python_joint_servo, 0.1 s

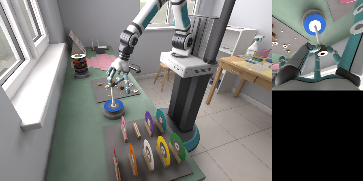R joints -22 21 110 -14 33 33, 595 184 216, 31 -2 -95, 95 -1 31, 33, tips 0 2 141, 110 -36 130, 22 29 147, -22 27 148, -114 -37 128. Torso joints 650. Base. Camera 720 864 606, -29 -79 -54, -94 33 2
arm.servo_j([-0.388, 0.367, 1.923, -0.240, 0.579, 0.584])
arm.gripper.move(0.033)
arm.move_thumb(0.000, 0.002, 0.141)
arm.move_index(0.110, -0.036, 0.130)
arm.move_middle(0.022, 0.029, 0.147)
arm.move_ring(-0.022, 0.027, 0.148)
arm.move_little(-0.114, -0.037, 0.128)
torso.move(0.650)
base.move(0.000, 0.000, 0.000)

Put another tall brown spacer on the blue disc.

arm.servo_j([-0.388, 0.403, 1.935, -0.265, 0.530, 0.614])
arm.gripper.move(0.018)
arm.move_thumb(0.000, 0.003, 0.141)
arm.move_index(0.112, -0.036, 0.130)
arm.move_middle(0.015, 0.028, 0.146)
arm.move_ring(-0.015, 0.026, 0.146)
arm.move_little(-0.115, -0.037, 0.127)
